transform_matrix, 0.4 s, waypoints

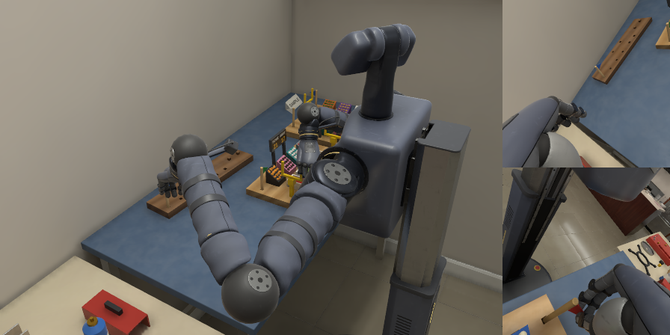R 274 -162 130, -2 3 -100, -49 87 4, 0, tips 15 42 124, 24 54 125, 6 53 125, -10 43 56, -22 42 51. L 380 329 322, 0 0 -100, -87 50 0, 96, tips 15 9 124, 21 -103 125, 4 -103 125, -12 -104 122, -27 -99 105. Base. Camera -245 1009 976, 46 -71 -53, -85 -52 -3
right matrix: -0.872 -0.489 -0.024 0.274 -0.489 0.871 0.034 -0.162 0.005 0.041 -0.999 0.130; gripper: 0.000; thumb: 0.015 0.042 0.124; index: 0.024 0.054 0.125; middle: 0.006 0.053 0.125; ring: -0.010 0.043 0.056; little: -0.022 0.042 0.051
left matrix: -0.497 -0.868 0.001 0.380 -0.868 0.497 0.000 0.329 0.000 -0.001 -1.000 0.322; gripper: 0.096; thumb: 0.015 0.009 0.124; index: 0.021 -0.103 0.125; middle: 0.004 -0.103 0.125; ring: -0.012 -0.104 0.122; little: -0.027 -0.099 0.105
base: 0.000 0.000 0.000

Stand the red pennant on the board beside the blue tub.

right matrix: -0.872 -0.488 -0.024 0.274 -0.489 0.872 0.034 -0.162 0.005 0.041 -0.999 0.124; gripper: 0.001; thumb: 0.017 0.062 0.115; index: 0.022 0.045 0.121; middle: 0.005 0.042 0.119; ring: -0.010 0.044 0.055
left matrix: -0.497 -0.868 0.001 0.380 -0.868 0.497 0.000 0.330 0.000 -0.001 -1.000 0.323; thumb: 0.015 0.010 0.124; ring: -0.012 -0.103 0.121; little: -0.027 -0.102 0.104
